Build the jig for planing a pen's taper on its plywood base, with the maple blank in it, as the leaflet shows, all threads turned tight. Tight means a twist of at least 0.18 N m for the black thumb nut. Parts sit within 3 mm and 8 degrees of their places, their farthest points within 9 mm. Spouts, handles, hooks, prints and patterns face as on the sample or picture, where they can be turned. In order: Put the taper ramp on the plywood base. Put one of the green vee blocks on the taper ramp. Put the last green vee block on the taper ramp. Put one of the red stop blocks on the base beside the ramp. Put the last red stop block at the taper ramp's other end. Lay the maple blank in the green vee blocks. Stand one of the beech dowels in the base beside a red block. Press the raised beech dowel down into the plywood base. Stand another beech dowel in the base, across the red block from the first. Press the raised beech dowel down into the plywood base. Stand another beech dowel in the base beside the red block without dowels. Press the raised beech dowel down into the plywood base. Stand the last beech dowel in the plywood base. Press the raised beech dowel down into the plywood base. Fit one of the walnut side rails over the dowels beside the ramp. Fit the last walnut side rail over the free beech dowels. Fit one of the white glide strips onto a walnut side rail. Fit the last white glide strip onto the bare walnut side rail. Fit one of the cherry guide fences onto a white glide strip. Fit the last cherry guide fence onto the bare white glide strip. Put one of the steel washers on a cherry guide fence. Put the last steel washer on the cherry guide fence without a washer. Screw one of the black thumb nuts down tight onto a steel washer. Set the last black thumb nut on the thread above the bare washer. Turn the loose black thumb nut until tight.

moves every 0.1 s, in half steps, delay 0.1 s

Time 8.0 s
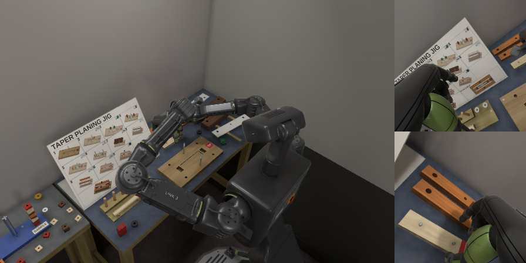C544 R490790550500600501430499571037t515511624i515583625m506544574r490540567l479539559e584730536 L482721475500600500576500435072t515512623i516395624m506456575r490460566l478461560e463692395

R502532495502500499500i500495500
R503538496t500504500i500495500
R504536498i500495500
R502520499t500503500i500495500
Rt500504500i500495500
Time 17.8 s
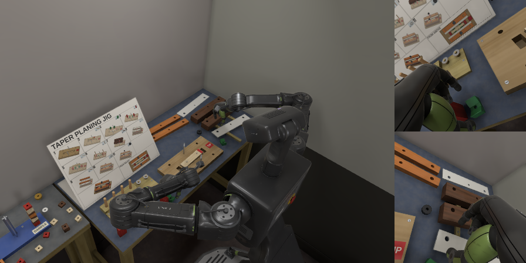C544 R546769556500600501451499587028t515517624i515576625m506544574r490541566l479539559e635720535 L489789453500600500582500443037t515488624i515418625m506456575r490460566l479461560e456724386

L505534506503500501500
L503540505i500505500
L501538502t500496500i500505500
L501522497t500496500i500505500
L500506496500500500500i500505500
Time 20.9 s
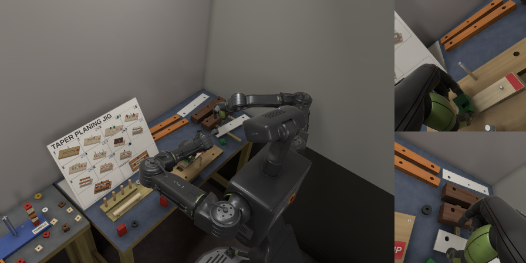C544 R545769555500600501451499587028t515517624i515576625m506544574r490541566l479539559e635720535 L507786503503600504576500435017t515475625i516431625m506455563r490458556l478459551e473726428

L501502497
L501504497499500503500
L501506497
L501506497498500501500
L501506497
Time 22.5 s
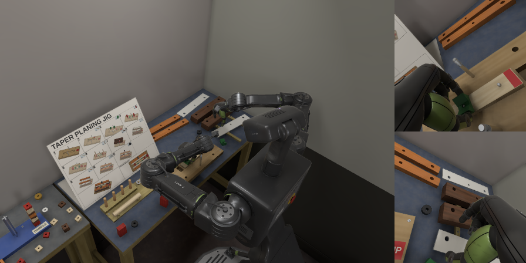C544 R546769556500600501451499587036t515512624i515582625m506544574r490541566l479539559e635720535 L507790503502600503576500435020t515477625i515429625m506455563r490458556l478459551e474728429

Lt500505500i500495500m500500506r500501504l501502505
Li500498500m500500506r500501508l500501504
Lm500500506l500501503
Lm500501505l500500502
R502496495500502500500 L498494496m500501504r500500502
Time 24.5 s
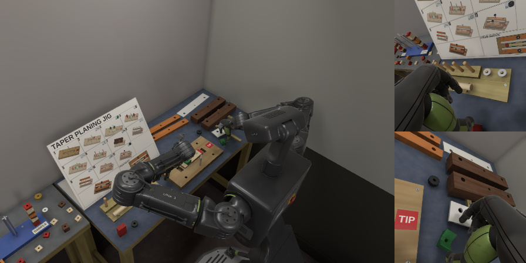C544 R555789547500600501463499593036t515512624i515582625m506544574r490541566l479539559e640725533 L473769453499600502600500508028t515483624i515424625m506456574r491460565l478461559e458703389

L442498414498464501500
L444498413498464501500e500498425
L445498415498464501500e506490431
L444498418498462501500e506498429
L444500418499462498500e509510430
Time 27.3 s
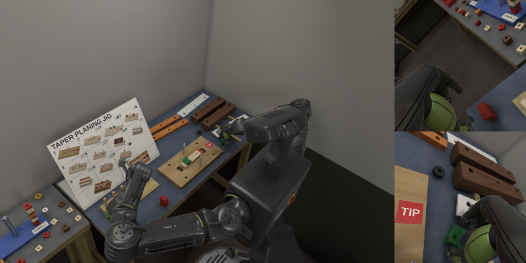C544 R555798547500600501463499593022t515520624i515571625m506544574r490541566l479539559e638728534 L443769409500600500574500568028t515483624i515424625m506456574r491460565l478461559e462707351

Ri500495500
Rt500504500i500495500
Rt500502500i500496499
R501496497t501507499i501492498m500500498r500500498l500500499
R495482494500498500500t501512497i502488496m500500497r500500497l500500497
R485466487500494500500t501513497m500500497
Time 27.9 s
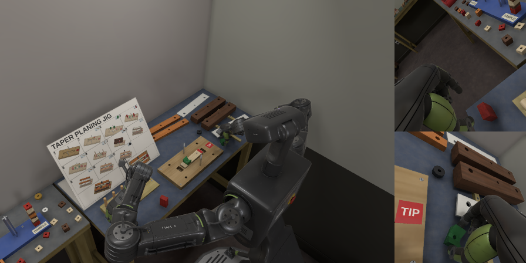C544 R555798547500600501463499593018t515522624i515567625m506544573r490541565l479539559e638728534 L443769409500600500574500568028t515483624i515424625m506456574r491460565l478461559e462707351

R468452473501488497500t501514497i502487497m500500497r500500497
R451444457501482497500m500500497r500500497l501501498
R434450444501474497500m500500497l501501498e441488521
R427464439501472497500m500500497r500500497l501501498
R421478435501470497500m500500497l500500498
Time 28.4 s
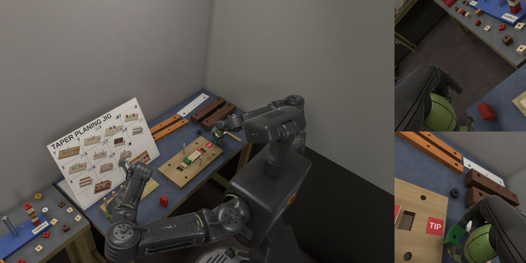C544 R542785537502600502448499586017t515523624i516567625m506544568r490540561l479540555e630726537 L443769409500600500574500568028t515483624i515424625m506456574r491460565l478461559e461707351

R422492432501470497500m500500497r500501497l500500498
R424498436502470499500
R430500440502472499500m500500497r500501498l500501498
R448504456502480499500
R469508472502488499500
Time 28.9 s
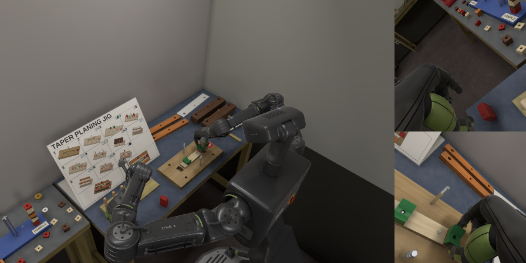C544 R521784520504600504427500569017t515523624i516567625m506544564r490541557l478541552e606727540 L443769409500600500574500568028t515483624i515424625m506456574r491460565l478461559e462707351

R488506488501494502500m500501499r500501499l500501499
R500500496
hold
hold
hold
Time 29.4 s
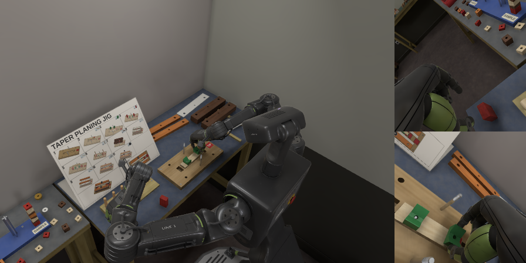C544 R518785517503600505425499566018t515523624i516567625m506545563r490542556l478542551e601728540 L443769409500600500574500568028t515483624i515424625m506456574r491460565l478461559e462707351

hold
hold
R503500501
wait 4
R501502497502500499500
R501506497
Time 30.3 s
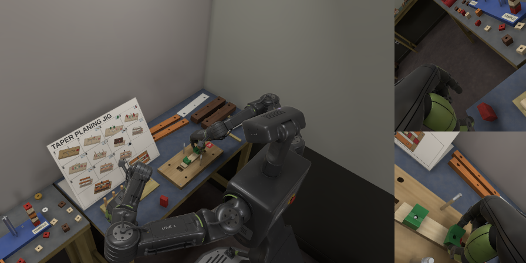C544 R518786517503600505425499566018t515523624i516567625m506545563r490542556l478542551e601728540 L443769409500600500574500568028t515483624i515424625m506456574r491460565l478461559e462707351

R502508499
R502506499
R502506499
R502506499
R502506499
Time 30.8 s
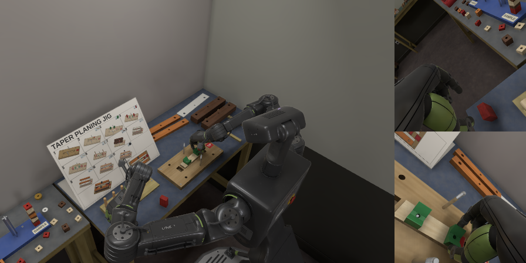C544 R518788517504600506425499566018t515523624i516567625m506545563r490542556l478542551e600729540 L443769409500600500574500568028t515483624i515424625m506456574r491460565l478461559e462707351

R502504499
hold
Rt502514497r499501499
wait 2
Rt501507499i500494499 L502506504500496500500t500506500i500494500
Rt499500500i500499500r501499500 L501516506500492500500
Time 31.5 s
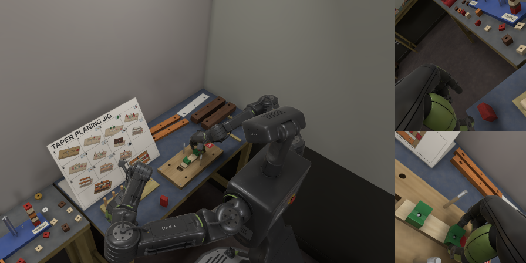C544 R518789517504600506425499566018t515523624i515567626m506545563r490543556l478542551e600730540 L443770409500600500573500569029t515484625i515423625m506456574r491460565l478461559e461707352

Rt500498500i500502500 L500534504499494503500
R503496501t500496500i501504500 L501548502501496502500
R503478501t500493500i500509500m500499503r500499502l500499502 L503544501500498500500
R506454504m500499507r500499504l501498503 L504532498
R519434518t500498500m500498507r500499507l501498506 L504516498
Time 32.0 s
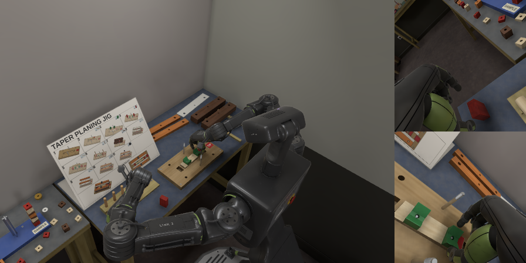C544 R518784518503600506425499566028t515517624i515575626m506544565r491541558l478541552e601727540 L442781410500600499570501571037t515488624i515418625m506456574r491460565l478461559e459710356

R535424537498500501500i500501500m500499507l500499503e554456503
R549432554496500502500m500500505r499499504
R561450564497500504500m500501504r500499503l500499503 L503496501
R564474572495500504500r500500502
R562490571r500500502l501499503
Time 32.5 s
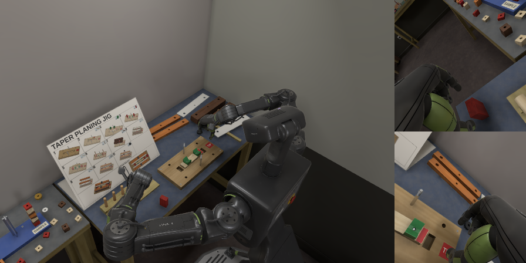C544 R532770533501600503425499566028t515517624i515576626m506544574r490540565l478539558e624720539 L443781410500600500570501571037t514488624i515418625m506456574r491460565l478461559e459710356

R551498558496500502500
R535500537l500500501
R517498518r500500501l500500501
hold
R501498497
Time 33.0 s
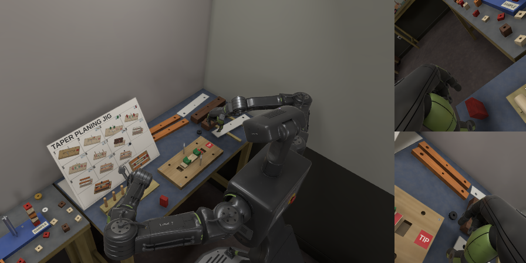C544 R540770543501600501425500566028t515517624i515576626m506544574r490540566l479539559e635720535 L443781410500600500570501571037t514488624i515418625m506456574r491460565l478461559e459710356

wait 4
R501498497 L502498499
hold
R501498497
hold
hold
L501518497t501494500i500505500
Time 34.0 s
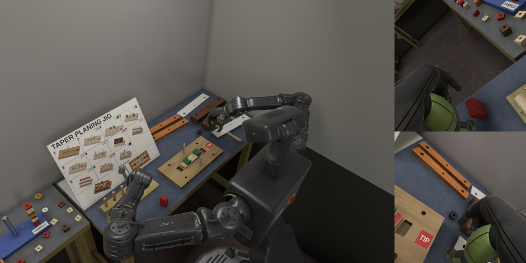C544 R540770542501600501425500566028t515517624i515576626m506544574r490540566l479539559e635720535 L443781410500600500570501571037t514488624i515418625m506456574r491460565l478461559e459710356

L501538497502500499500
L501542497t500494500i500505500e497510512
L501536497t500496500i500505500
L502520499t500496500i500505500
Li500505500
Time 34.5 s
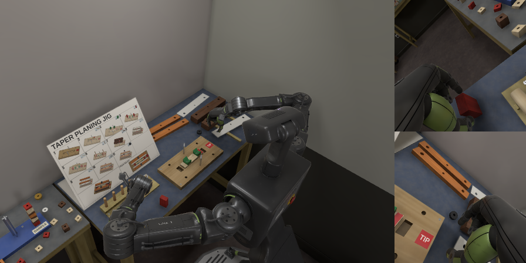C544 R540770542501600501425500566028t515517624i515576626m506544574r490540566l479539559e635721535 L443791410500600500570500571026t515481625i515425625m506456574r491460565l478461559e459713358

Lt500496500i500505500
Lt500496500i500505500
Lt500496500i500505500
Lt500495500i500505500
Lt500499500i500502500
Lt500494499i501506499m500500499l501500499
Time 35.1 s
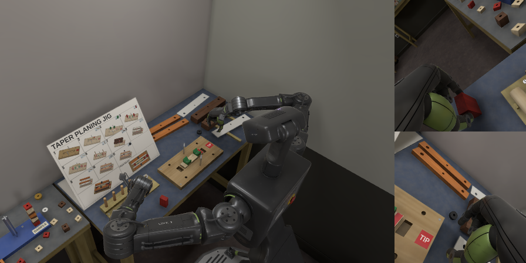C544 R540770542501600501425500566028t515517624i515576626m506544574r490540566l479539560e635721535 L443791410500600500570500571018t515477625i515431626m506456574r491460565l478461559e458713358

L502496499t500489497i501511497m500500497r499500497l501500497
L505484506500504500500t501487496i502513496
L512472516500510500500m500500497
L528466536500520500500t501486497i501514497m500500497r500500497l500500498
L541464556500530500500i501513497m500500497l501500498
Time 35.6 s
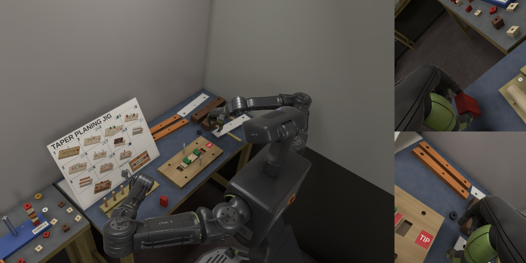C544 R540770542501600501425500566028t515517624i515576626m506544574r490540566l479539559e635721535 L446786414500600500576500565017t515476624i516432625m506456570r490460562l479460556e458711360

L547462568500536500500m500500497r500500497l501499498e493474552
L548462570500536500500m500500497r500499497l500499498e495472555
L549464572500536500500e497474559
L550470569500538500500m500500497r500499497l500500498e500480562
L550478569500538500500e502482561
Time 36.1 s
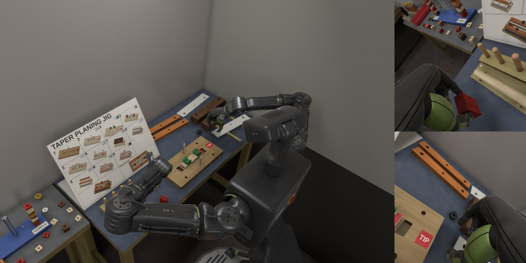C544 R540770542501600501425500566028t515517624i515576626m506544574r490540566l479539559e635720535 L459777434500600500594500535017t515476624i515432625m507456566r490459558l478459553e457705375

L548488570500538500500m500499497r500499498l500499498e503490563
L548492570502538499500e506490561
L548496570502536499500
L548498570502536499500r500498499
L548498570502538499500
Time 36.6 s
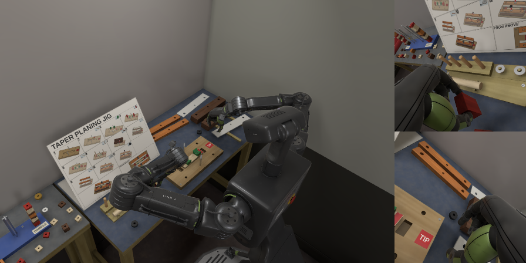C544 R540770542501600501425500566028t515517624i515576626m506544574r490540566l479539560e635721535 L471775452500600500600500504017t515476624i515432625m507455563r490458556l478458551e458702390

L547500568500538500500e514498558
L547502568500536500500e519494560
L549506568502536499500
L549510568502538499500
L547512568502538499500
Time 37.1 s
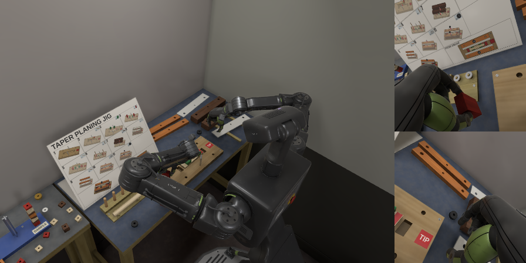C544 R540770542501600501425500566028t515517624i515576626m506544574r490540566l479539560e635721535 L485777475500600499593500464017t515476624i515432625m507455563r490457556l478458551e464703409

L547514568502536499500e522512552
L546516567503536501500e523510549
L542516562503534501500e522512543
L532516545502524499500
L519514526502516499500
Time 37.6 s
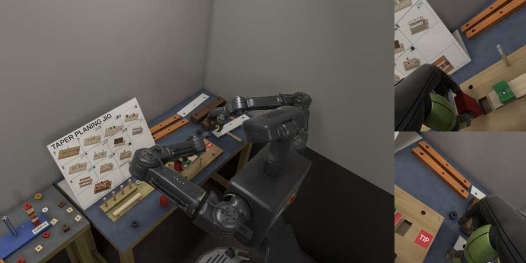C544 R540770542501600501425500566028t515517624i515576626m506544574r490540566l479539559e635721535 L497782492500600500578500437017t515476624i515432625m507455563r490457556l478458551e470706421

L509508509
L502502499
hold
hold
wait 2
L498498496
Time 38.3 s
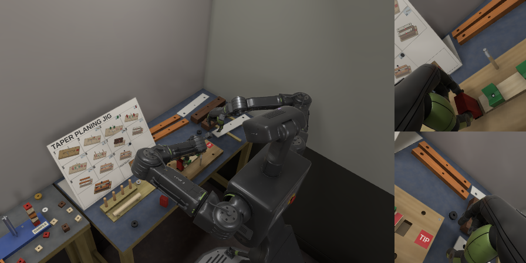C544 R540770542501600501425500566028t515517624i515576626m506544574r490540566l479539559e635721535 L498783494500600500576500435017t515476624i515432625m507455563r490457556l478458551e470708422

hold
hold
L500498496
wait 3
L501502497501502502500
L503506496
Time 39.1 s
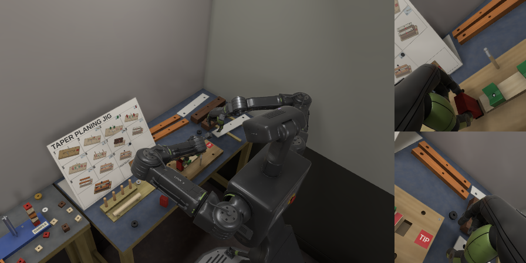C544 R540770542501600501425500566028t515517624i515576626m506544574r490540566l479539559e635721535 L498784494500600500576501434017t515476624i515432625m507455563r490457556l478458551e470708422

L503508496
L500508496501500502500
L498510496
L499510498
L501508497
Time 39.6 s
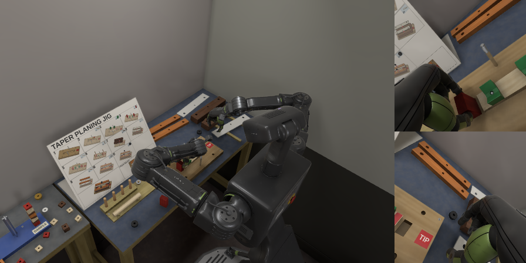C544 R540770542501600501425500566028t515517624i515576626m506544574r490540566l479539559e635721535 L498787494499600501575501434017t515476624i515432625m507455563r490457556l478458551e470710423

L501508497
L501508497
L499508498
L499508498
L500506496
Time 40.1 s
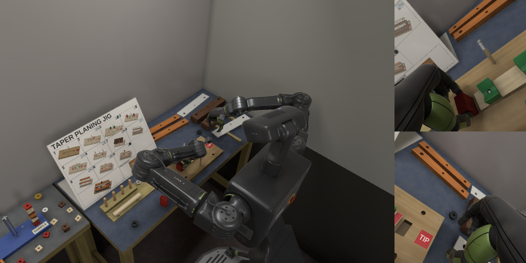C544 R540770542501600501425500566028t515517624i515576626m506544574r490540566l479539560e635721535 L498789494499600501575501434017t515476624i515432625m507455563r490457556l478458551e470711423

L500502496
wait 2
Lt500493499i501507499
Lt500501500i500501500
Lt500502500i500498500
Lt500504500i500496500
Lt500506500i500492500m500501503r500501502l500501501
Lt500506500m500501506r500504504l500502504
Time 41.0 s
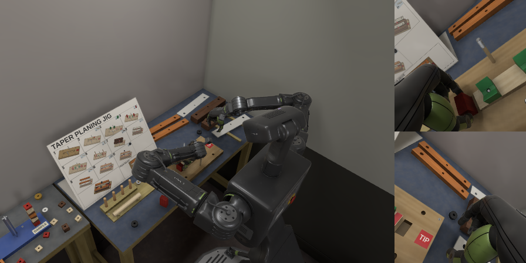C544 R540770542501600501425500566028t515517624i515576626m506544574r490540566l479539560e635721535 L498790494499600501575501434021t515478624i515430626m507455563r490457556l478458551e470712423

Lt500503500i500496500r500501505l500501503
Lm500500506r500501503l501501505
Lm500500506r499499505l501501504
Li500501500l501501504
L501488497
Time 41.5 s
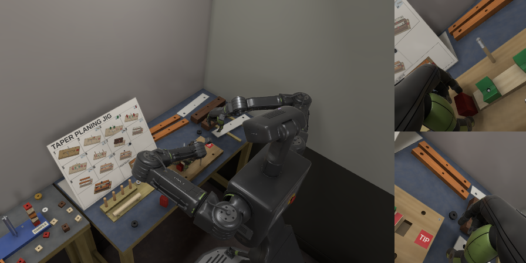C544 R540770542501600501425500566028t515517624i515576626m506544574r490540566l479539560e635721535 L498790493499600501575501434028t515483624i515424626m507456571r490459561l478461557e470712423

L499468498r500500502e500476496
L486452484l500500501e493464479
L466446465
L450444448r500501501
L440442442499500498500
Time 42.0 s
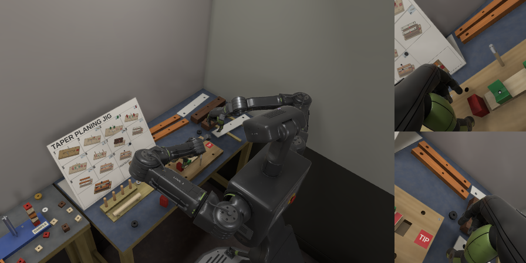C544 R540770542501600501425500566028t515517624i515576626m506544574r490540566l479539559e635721535 L493780489499600501575502434028t515483624i515424626m507456574r490459565l478461560e465704413

L438450438e472468412
L435460436e477474407
L431472433e479488402
L430486429e482502400
L428494430e488510402
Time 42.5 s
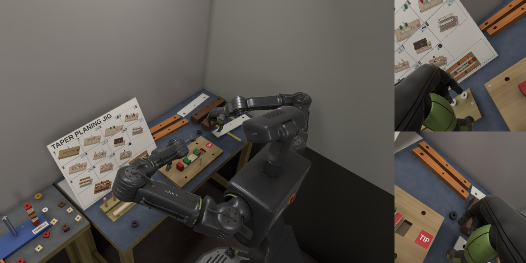C544 R540770542501600501425500566028t515517624i515576626m506544574r490540566l479539560e635721535 L475769472499600500575501434028t515483624i515424626m507456574r490460566l478461560e459699386

L428498430e494512401
L428498430e501514402
L428498430500498500500e507518406
L429496432e512520417
L432498435e515520423
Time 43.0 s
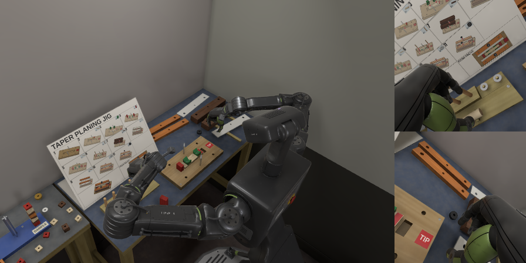C544 R540770542501600501425500566028t515517624i515576626m506544574r490540566l479539559e635721535 L454769452500600500576500435028t515483624i515424626m507456574r490460566l478461560e460704360

L444498447e514516440
L460498461
L476498476
L490498489
hold
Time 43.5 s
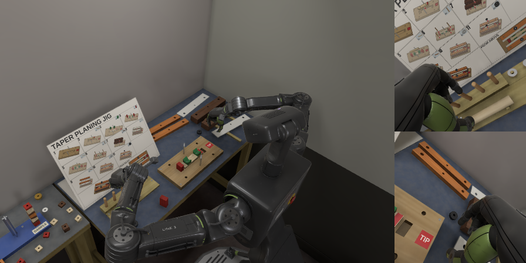C544 R540770542501600501425500566028t515517624i515576626m506544574r490540566l479539560e635720535 L442769441500600500576500435028t515483624i515424626m507456574r490460566l478461560e462707349

hold
hold
hold
L504498500
hold
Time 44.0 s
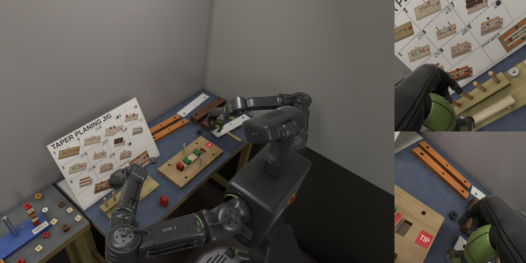C544 R540770542501600501425500566028t515517624i515576626m506544574r490540566l479539560e635720535 L443769441500600500576500435028t515483624i515424626m507456574r490460566l478461560e462707349

hold
hold
R501498497499500503500
R497498493497500504500
R488496484492500506500
R478494473485500509500
